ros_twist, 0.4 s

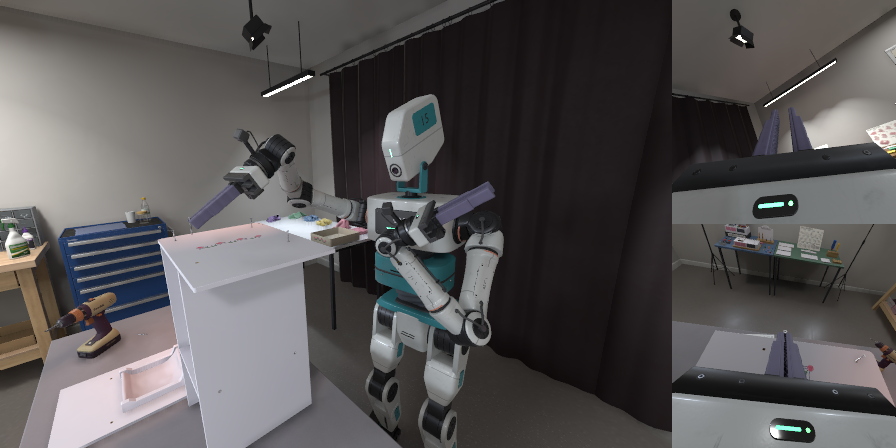R 746 -143 588, 81 -12 -57, -14 -99 0, 2. L 342 313 631, -9 83 55, 92 28 -26, 18. Base. Camera 970 481 703, -71 -67 -22, -68 73 -3

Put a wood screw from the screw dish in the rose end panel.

right_twist: {linear: {x: 0.010, y: 0.003, z: -0.022}, angular: {x: 0.00, y: 0.02, z: 0.02}}
right_gripper: {position: 0.000}
left_twist: {linear: {x: 0.000, y: 0.000, z: 0.000}, angular: {x: 0.00, y: 0.00, z: 0.00}}
left_gripper: {position: 0.018}
cmd_vel: {linear: {x: 0.000, y: 0.000}, angular: {z: 0.000}}
